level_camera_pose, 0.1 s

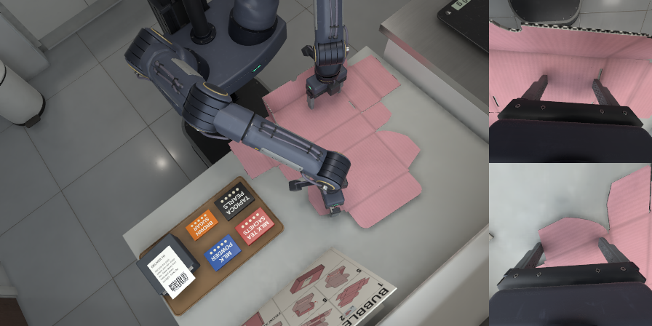R 87 1032 298, 2 100 5, -22 -4 98, 110. L 104 1036 611, 0 100 0, 86 0 51, 89. Base. Camera 1051, -13 92 36, 99 14 0
R522758325502600505478496598110 L526759403500600500586500551089 B500500500

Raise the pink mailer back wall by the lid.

R521752326507600506476495597108 L526762403500600500586501552090
